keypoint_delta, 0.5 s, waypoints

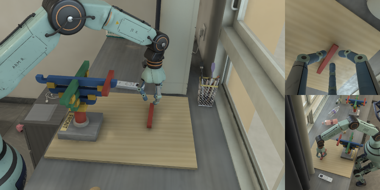R 58 587 891, 0 100 -1, 99 0 -11, 37, tips 0 -27 147, 23 13 146, -23 13 146. Base. Camera 1466, 2 54 84, 100 -3 0

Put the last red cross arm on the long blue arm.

R505543501507500502498499502t500500500i500500500m500500501
